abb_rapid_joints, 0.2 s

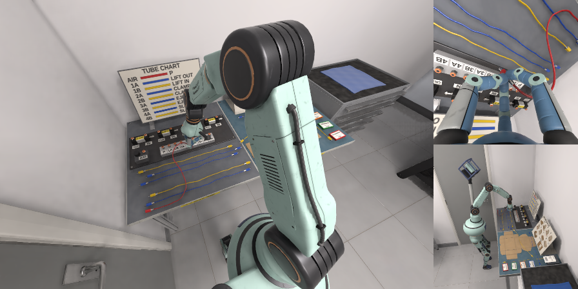R joints -12 29 102 16 44 -90, 485 157 143, -1 21 -98, -1 98 21, 0, tips 0 -3 140, 10 2 144, -10 2 144. Torso joints 315. Base. Head -20 53. Camera 38 185 709, 56 -21 -80, -34 -94 0
MoveAbsJ [-12.1,28.7,101.9,15.9,43.9,-90.2], vmax, fine, tool0;
g_MoveTo 0.0;
Set_thumb [0.0,-3.5,140.0];
Set_index [9.5,2.3,143.6];
Set_middle [-10.2,1.8,143.9];
Set_torso [315.1];
Set_base [0.0,0.0,0.0];
Set_head [-20.1,53.1];

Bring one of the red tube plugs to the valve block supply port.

MoveAbsJ [-10.6,35.5,93.4,34.0,47.6,-103.4], vmax, fine, tool0;
g_MoveTo 29.2;
Set_thumb [0.0,13.8,126.9];
Set_index [-23.3,-13.3,113.8];
Set_middle [23.6,-13.1,113.4];
